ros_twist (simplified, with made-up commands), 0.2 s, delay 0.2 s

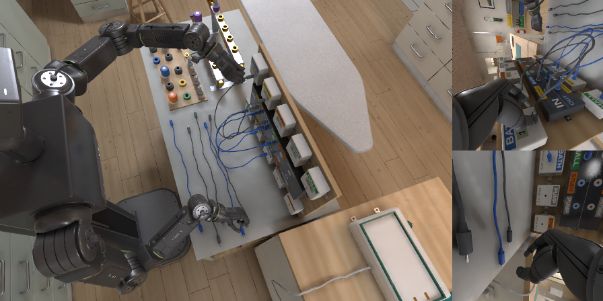R 481 -248 60, 20 -72 -67, 96 27 0, 12, tips 13 21 104, 13 56 105, 5 36 63, -8 34 55, -18 33 50. L 627 217 304, 74 0 -67, -1 100 -1, 9, tips 13 -24 104, 13 -55 105, 6 -37 60, -8 -35 53, -18 -33 48. Base. Camera 381 -348 1046, 13 38 -92, 95 -31 0

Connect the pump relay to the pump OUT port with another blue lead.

right_twist: {linear: {x: 0.000, y: 0.000, z: 0.000}, angular: {x: 0.00, y: 0.00, z: 0.00}}
right_gripper: {position: 0.013}
right_thumb: {thumb_x: 0.000, thumb_y: 0.000, thumb_z: 0.000}
right_index: {index_x: 0.000, index_y: 0.000, index_z: 0.000}
right_middle: {middle_x: 0.000, middle_y: 0.000, middle_z: 0.000}
right_ring: {ring_x: 0.000, ring_y: 0.000, ring_z: 0.000}
right_little: {little_x: 0.000, little_y: 0.000, little_z: 0.000}
left_twist: {linear: {x: -0.197, y: 0.037, z: 0.020}, angular: {x: 0.00, y: -0.01, z: 0.01}}
left_gripper: {position: 0.013}
left_thumb: {thumb_x: 0.000, thumb_y: 0.000, thumb_z: 0.000}
left_index: {index_x: 0.000, index_y: 0.000, index_z: 0.000}
left_middle: {middle_x: -0.005, middle_y: 0.001, middle_z: 0.003}
left_ring: {ring_x: 0.000, ring_y: 0.005, ring_z: 0.003}
left_little: {little_x: 0.000, little_y: 0.000, little_z: 0.000}
cmd_vel: {linear: {x: 0.000, y: 0.000}, angular: {z: 0.00}}
